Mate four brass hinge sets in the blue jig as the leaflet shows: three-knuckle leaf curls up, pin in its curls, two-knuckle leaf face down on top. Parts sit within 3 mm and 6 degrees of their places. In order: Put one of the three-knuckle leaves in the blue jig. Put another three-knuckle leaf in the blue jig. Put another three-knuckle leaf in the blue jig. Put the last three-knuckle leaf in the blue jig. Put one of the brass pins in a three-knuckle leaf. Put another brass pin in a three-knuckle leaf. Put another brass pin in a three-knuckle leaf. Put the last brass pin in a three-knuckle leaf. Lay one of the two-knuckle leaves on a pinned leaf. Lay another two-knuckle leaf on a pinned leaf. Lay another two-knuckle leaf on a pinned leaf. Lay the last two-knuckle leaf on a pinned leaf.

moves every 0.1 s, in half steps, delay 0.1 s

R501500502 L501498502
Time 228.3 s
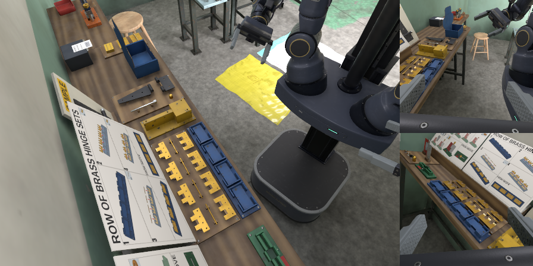C556 R533649431466525410412458522110e591570462 L594632332438529573577504563110e672579344

B505498500
B518495500
B532491500
B541488500
B540488500
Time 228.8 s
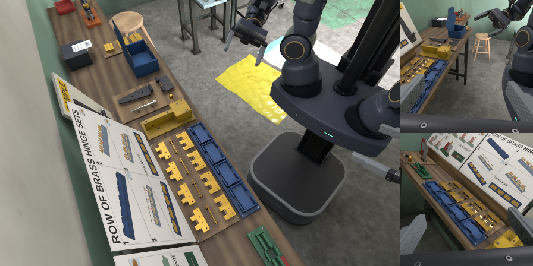C556 R525649426466525410412458522110e584569459 L586632328438529573577504564110e666579341

B530491500
B514496499
hold
hold
hold
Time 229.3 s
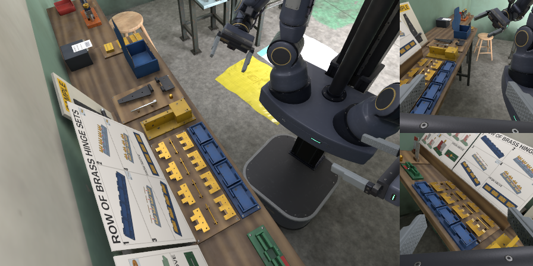C556 R516649422466525410412458522110e573569452 L577632323438529573577504563110e655579335

hold
hold
hold
hold
R489500489504496499500
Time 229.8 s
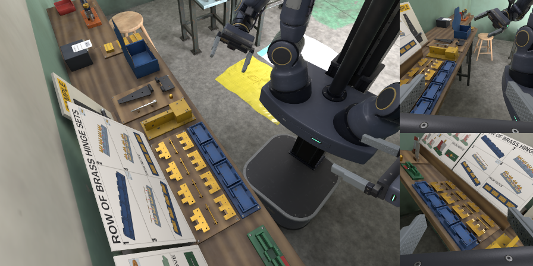C556 R515649421466525410412459522110e573570453 L576632323439529573577504563110e655579334

R476504475509492495500
R458510458516486492500
R447516445522482490460
R439524435523480487460
R439532435523480487460
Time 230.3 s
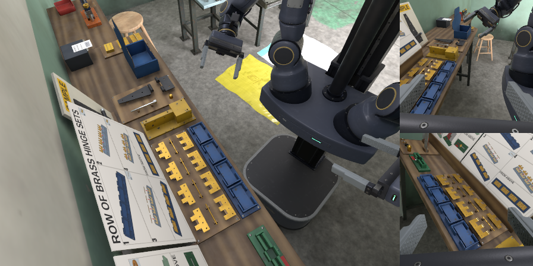C556 R506652411478539410407463506110e570570457 L576632323438529573577504563110e655579334

R437540436524480489500
R441544439525480488500
R442550438525480488460
R446554443524480489467
R448560447525480488500
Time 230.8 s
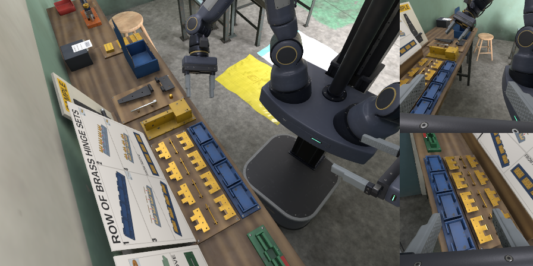C556 R488665393503560420405477479054e539578465 L576632323438529573577504563110e655579335

R452566452525480488500
R457574454525480488500
R461580459524478489500
R471584468522480490500
R479584478520484490500
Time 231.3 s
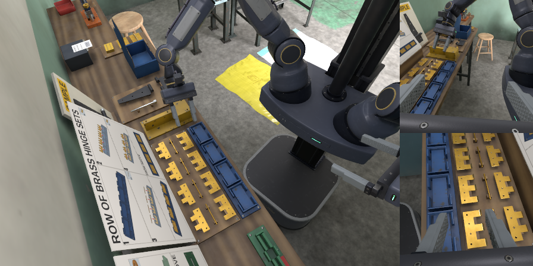C556 R477683382523573436409493459050e516590459 L576632323438529573577504563110e655579335

R489566487
R496548495504498499500
R501528502
R501514502
hold
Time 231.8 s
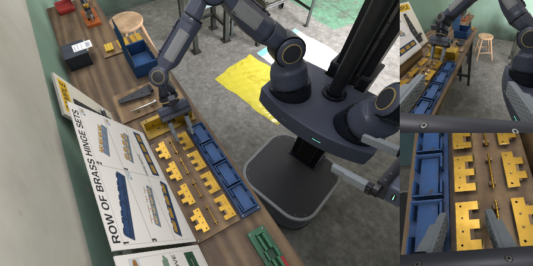C556 R475697380530577443411500454050e504600451 L576632323438529573577504563110e655579335

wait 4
R503498501
hold
hold
R502506499
R500516500498500501500
R500522500e487518505
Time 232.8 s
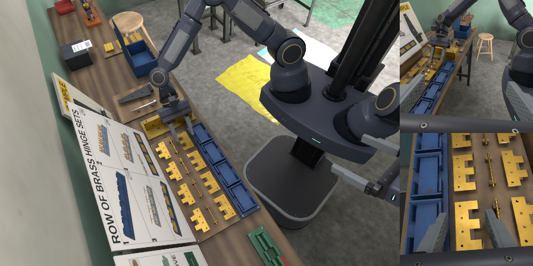C556 R475699380529576442411500454050e503602451 L576632323438529573577504563110e655579335

R501520502
R503516501
R502512499
hold
hold
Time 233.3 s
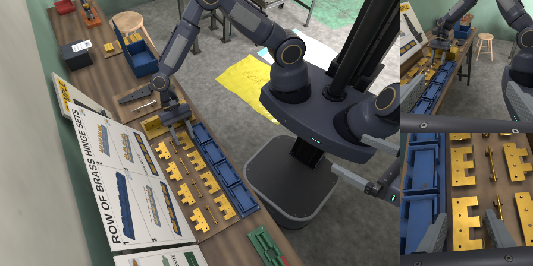C556 R475703379529576442411499454050e501604451 L576632323438529573577504563110e655579335

R501498502501500502487
hold
hold
hold
hold
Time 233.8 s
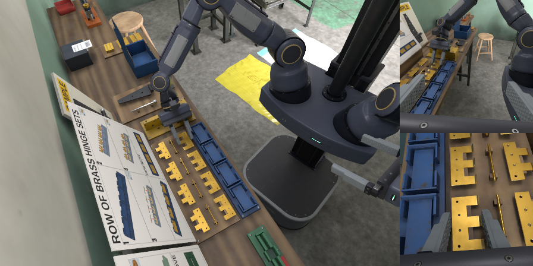C556 R475703380529577442411499454040e501604451 L576632323438529573577504563110e655579335

hold
R503498501500500500496
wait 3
R501488502
R503476503
R516468509
R532468516
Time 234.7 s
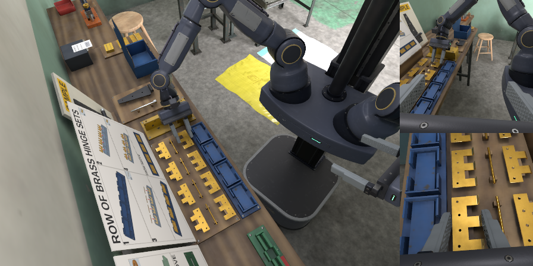C556 R475700380529577443411499454040e502603452 L576632323438529573577504563110e655579335

R550478526
R562492534499498498500
R556506530
R543512522
R524514512
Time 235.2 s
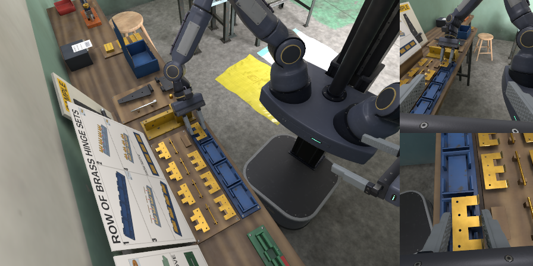C556 R488698386529576442411499454040e509595457 L576632323439529573577504563110e655579335

R508510505
hold
R501500502
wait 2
R501506502
R501514502498502501500
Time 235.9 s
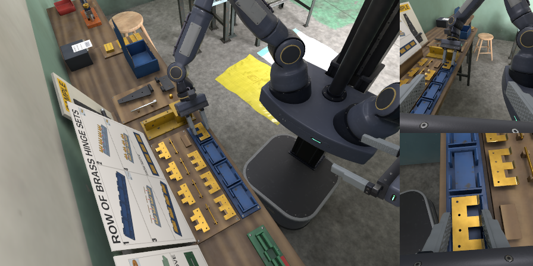C556 R490699387530576443411500454040e509596457 L576632323438529573577504563110e655579335

R501516502
R501510502500500500510
R501504502
hold
hold
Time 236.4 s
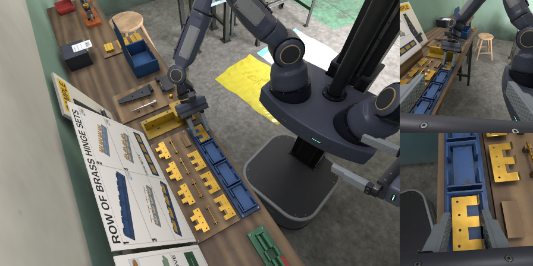C556 R490703388529576442411499454040e507597457 L576632323438529573577504563110e655579335

hold
hold
hold
hold
R502486499
R501474497
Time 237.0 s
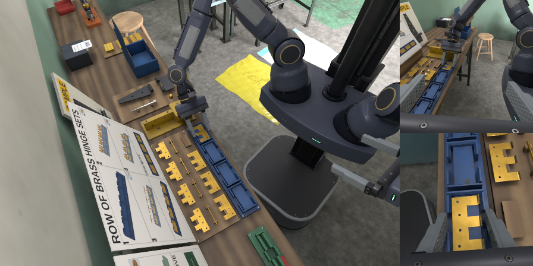C556 R490703388529576442411499454050e507597457 L576632323438529573577504563110e655579335

R499468481498500501500
R498470460495500498500
R494476434492500495500
R491484416489500493500
R491494409489500493500
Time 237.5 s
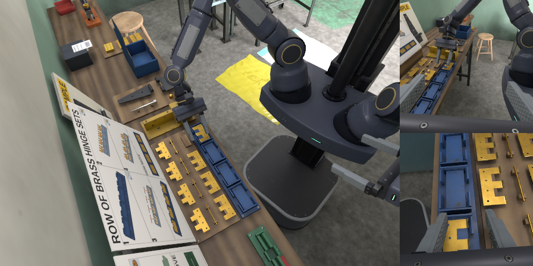C556 R489696377531573439411499454050e508596455 L576632323438529573577504563110e655579335

R491502409489500493500e461542466
R494508427490500495500
R495512446492500497500
R498512471496502500500
R499510492
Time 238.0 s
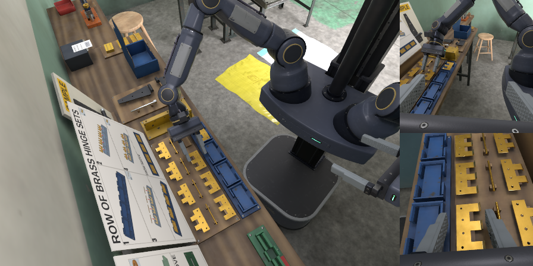C556 R486698358534566434411500454050e499607445 L576632323438529573577504563110e655579335

hold
hold
hold
R503510501497500499500
R503522501
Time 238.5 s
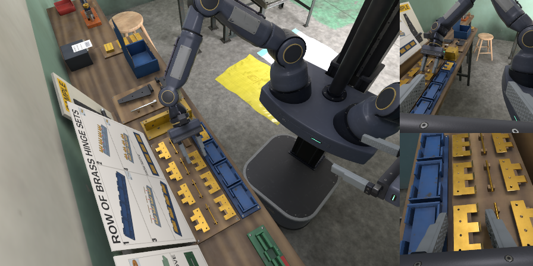C556 R486699358534566433411499454050e498607446 L576632323438529573577504563110e655579335

R501522502
R501514502498500501500
hold
hold
hold
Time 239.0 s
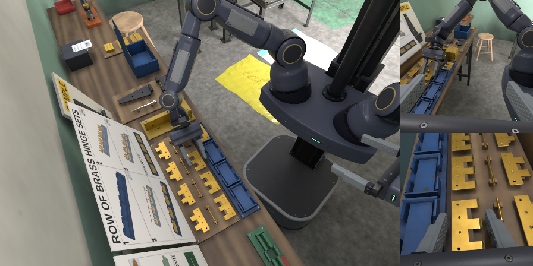C556 R486703358534565432411499454050e496611446 L576632323438529573577504563110e655579335

R503498501500500500487
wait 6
R501500502500500500496
hold
hold
R501488502
R503476503
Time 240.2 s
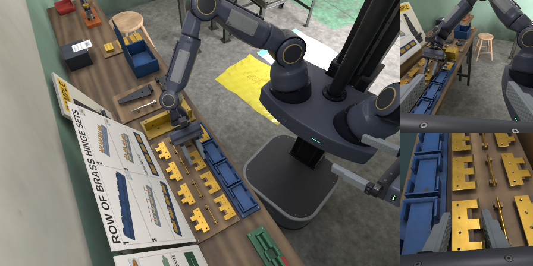C556 R486703358534565432411499454040e496611446 L576632323438529573577504563110e655579335

R516466509
R532468516
R549478526
R562490534502498499500
R559504531
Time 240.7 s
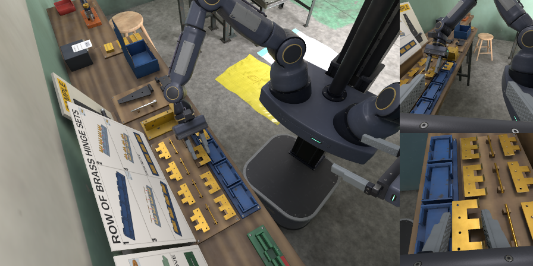C556 R494696362534565432411499454040e502602451 L576632323439529573577504563110e655579335

R543512522
R524514512
R508510505
hold
hold
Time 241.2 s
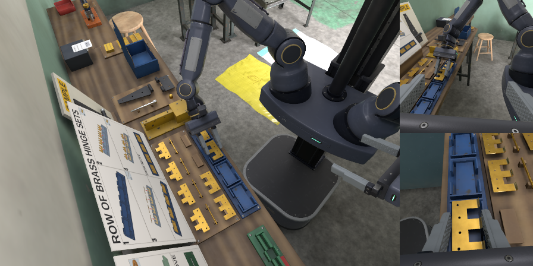C556 R501699365535565433411500454040e502602453 L576632323438529573577504563110e655579335

hold
R501506502499502503500
R500514500
R503516501
R501512502500500500510
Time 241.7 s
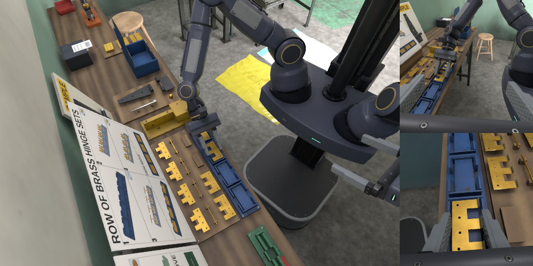C556 R501702365534565432411499454040e501604453 L576632323438529573577504563110e655579335

hold
hold
hold
hold
hold
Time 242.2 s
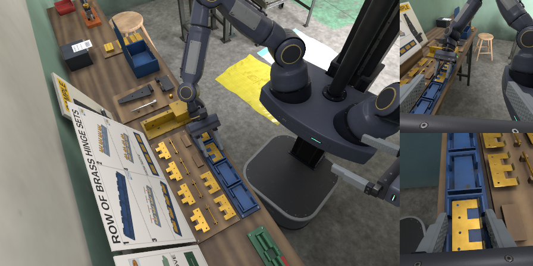C556 R501703366534566432411499454050e501605453 L576632323438529573577504563110e655579335

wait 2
R502488499
R501476497
R499468481
R497468463
R493474436497500499500
R490482418
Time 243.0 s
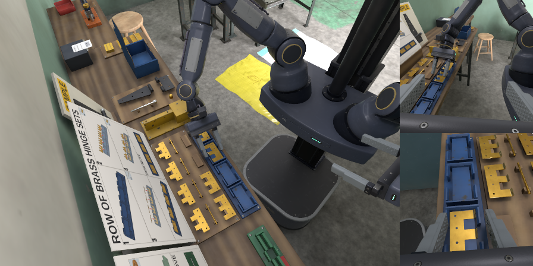C556 R501697361534566432411499454050e503602450 L576632323438529573577504563110e655579335

R490494412499500498500
R491504414499500498500
R494510427
R495514446
R496512474
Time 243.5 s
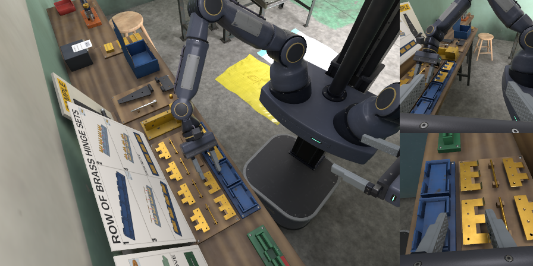C556 R498696340535564432411500454050e499607435 L576632322438529573577504563110e655579335

R500510494498500501500
R501504502
hold
hold
R501510502
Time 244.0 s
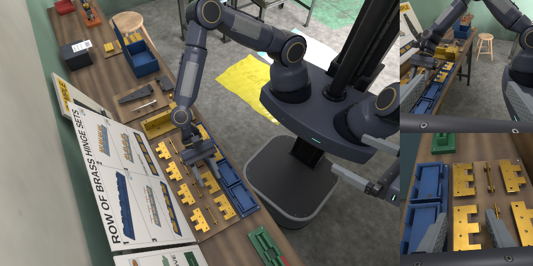C556 R497699336535564432411499454050e498610432 L576632323438529573577504563110e655579335

R501520504497502499500
R501520504
R501512502e491518504
R502506499
hold
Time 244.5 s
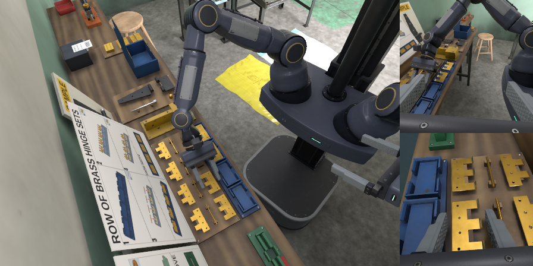C556 R497703336535563431411499455050e495614433 L576632323438529573577504563110e655579335

hold
R501498502500500500487
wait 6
R503498501500500500496
hold
hold
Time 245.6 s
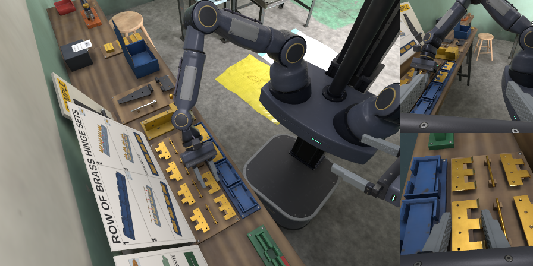C556 R497703336535563431411500455040e496614433 L576632323438529573577504563110e655579335

R501498502
R501496502
R501486502
R503476503
R516470509
R530470516
R551478528
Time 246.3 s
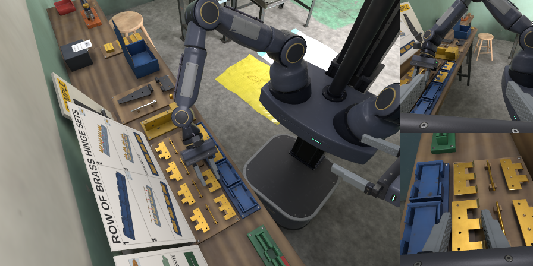C556 R498699337535563431411500455040e497611434 L576632323438529573577504563110e655579335

R562492534
R559504531500498500500
R543512524
R522514513
R508510505502500499500
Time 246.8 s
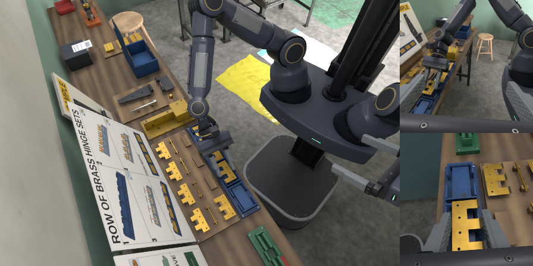C556 R512698344535563431411499454040e499607440 L576632323438529573577504563110e655579335

R503504501
hold
hold
R501508502497500499500
R501516502
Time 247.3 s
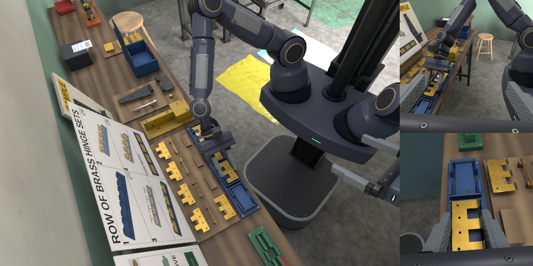C556 R512699344535564431411500454040e499607440 L576632323438529573577504563110e655579335

R499516503497500499500
R501510502498500501510
hold
hold
R501500502
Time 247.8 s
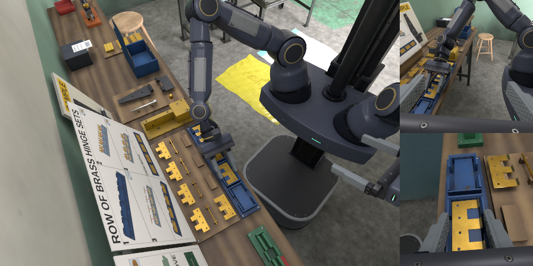C556 R512703344535562430411500454050e497610440 L576632323438529573577504563110e655579335

hold
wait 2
R503486501
R501474497
R500468483
R496468461
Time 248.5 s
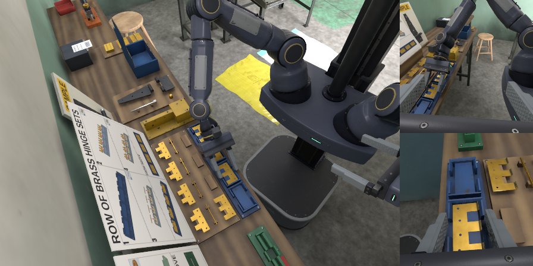C556 R512699343535562430411500454050e499607439 L576632323438529573577504563110e655579335

R493474436499500498500
R491484420
R490496412
R490502412
R492508428
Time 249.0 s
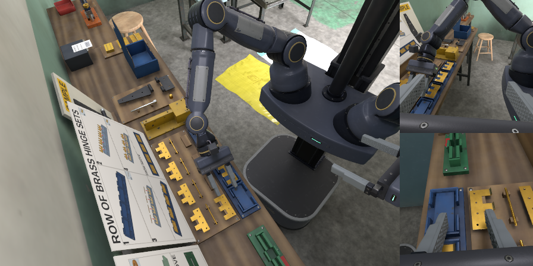C556 R510696324536562430411500454050e500608427 L576632322438529573577504563110e655579335

R495512448
R496512474
R499510492
hold
hold
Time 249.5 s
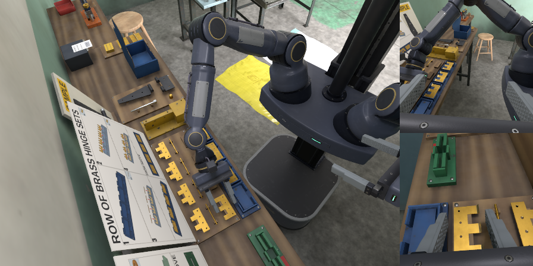C556 R508699315536562430411500454050e500614416 L576632323438529573577504563110e655579335

R501498502
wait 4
R499500503
hold
hold
hold
R503508503497498499500
R503518503496498500500
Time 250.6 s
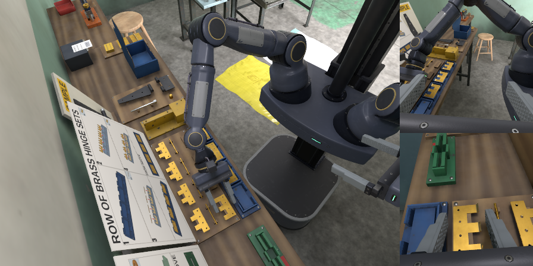C556 R508699315536562430411500454050e500614416 L576632322438529573577504563110e655579335

R501518502
R503512501
hold
R501502502
hold
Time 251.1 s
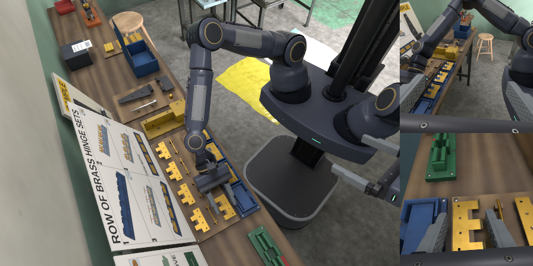C556 R508703315537561429411500454050e498618417 L576632322438529573577504563110e655579335

R501500502500500500487
R501498502
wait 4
R501498502500500500496
hold
hold
R501486502
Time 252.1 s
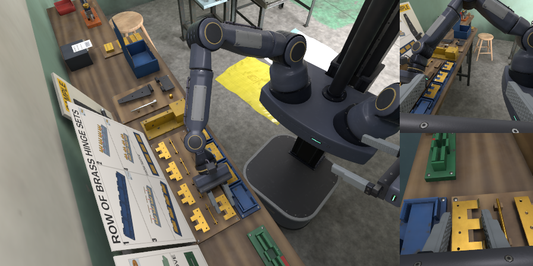C556 R508703315537561430411500454040e498618417 L576632322438529573577504563110e655579335

R503474503
R516468509
R532468518
R549478528
R562492534e498484529
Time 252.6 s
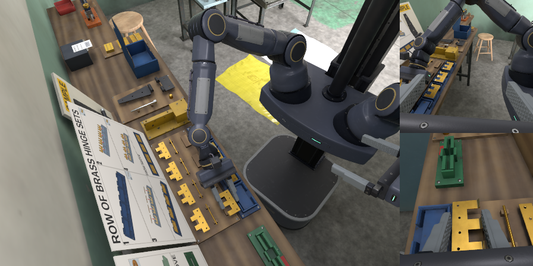C556 R514696318536561429411500454040e500611420 L576632322438529573577504563110e655579335

R557506532e493498522
R541512523502500499500e492506514
R523514515e493510505
R509510507
hold
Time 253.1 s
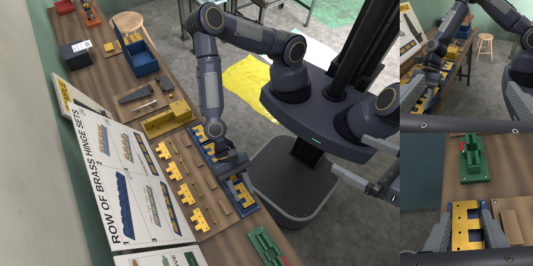C556 R523699323537561430411500454040e499612424 L576632322438529573577504563110e655579335

R500500500
hold
hold
R501508502498500501500
R501514502496500500500
R501516502
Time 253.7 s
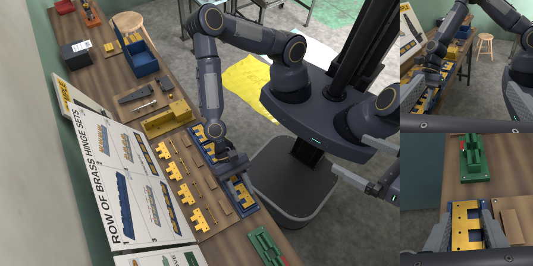C556 R523700323537561430411500454040e498613423 L576632322438529573577504563110e655579335

R501510502498500501510
hold
R501500502500500500500
hold
hold
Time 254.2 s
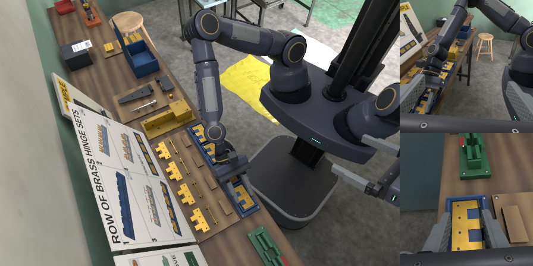C556 R523702323537560429411499454050e496616424 L576632322438529573577504563110e655579335

hold
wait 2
R501488502
R498476501500500500466
R485468495499500503500
R468468484498500505500
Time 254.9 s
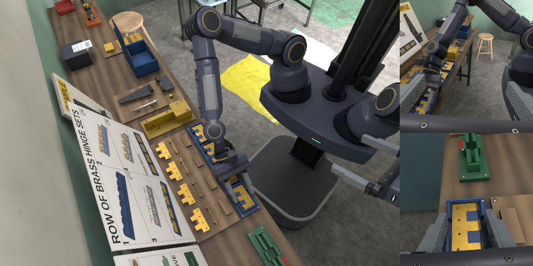C556 R523700323537560429411499454050e497614424 L576632323438529573577504563110e655579335

R445472474495500510500
R431480464494500513500
R420492460495502515500
R423502461495502515500
R435508469494500513500
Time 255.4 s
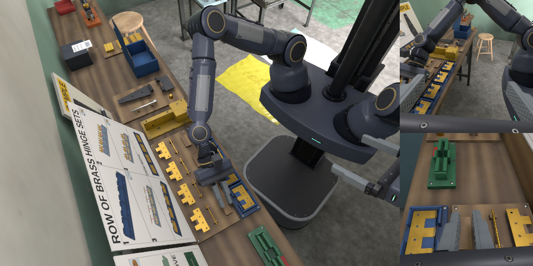C556 R506695314530561426412488454016e499612420 L576632322438529573577504563110e655579335

R454512479495500508500
R474512488
R492510497499502503500
hold
hold
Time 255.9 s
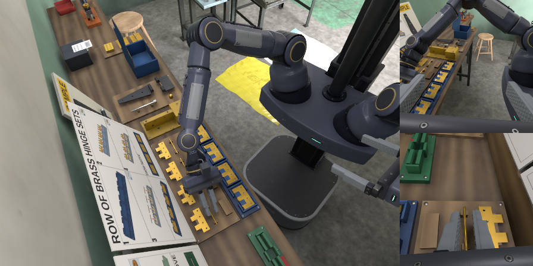C556 R498698310526560425412482455016e498617417 L576632322438529573577504563110e655579335

hold
R501508504
R503516503
R503518501
R501512502500498500500
R499506503
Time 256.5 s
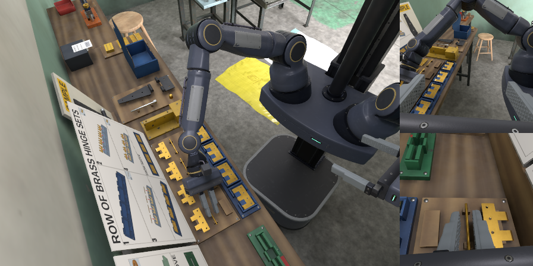C556 R498701310526560425412482455016e497619416 L576632322438529573577504563110e655579335

hold
hold
R503500501500500500484
hold
hold
R501498502
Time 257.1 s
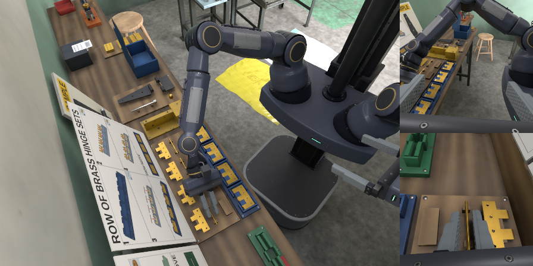C556 R498702310527561425413482454016e497620416 L576632322438529573577504563110e655579335

hold
hold
hold
hold
R501486502
R503474503
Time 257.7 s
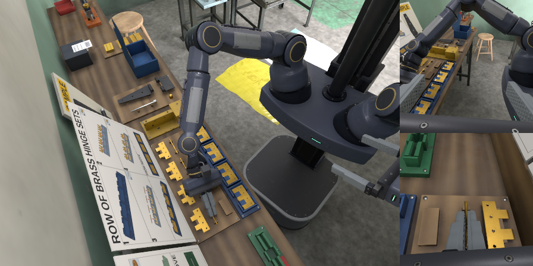C556 R498702310527561425413483454003e497620416 L576632322438529573577504563110e655579335

R514468510
R531470518
R549476526
R562486534
R571494540
